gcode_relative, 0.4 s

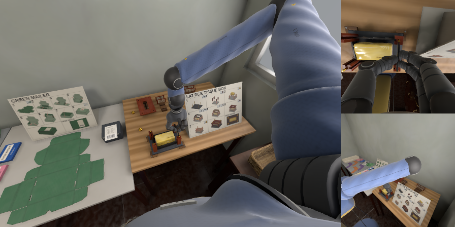R 544 -214 949, 5 -6 -100, -2 -100 6, 0, tips 0 -12 175, 15 10 177, -15 10 177. Base. Head -19 48. Camera 131 -32 1588, 63 -22 -75, -33 -94 0

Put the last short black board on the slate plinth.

G91 G1 X1.2 Y-0.2 Z-2.2 A0.0 B1.5 C0.2 S0.0
